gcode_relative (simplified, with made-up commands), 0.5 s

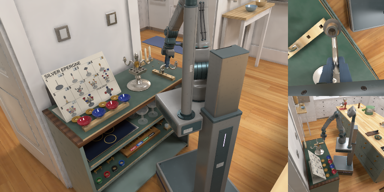R 406 34 157, 2 14 -99, -99 13 0, 11. Base. Camera -857 610 839, 79 -25 -55, -34 -94 -7

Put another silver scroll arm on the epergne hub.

G91 G1 X-1.6 Y97.7 Z42.7 A-0.4 B0.2 C-34.1 S0.2
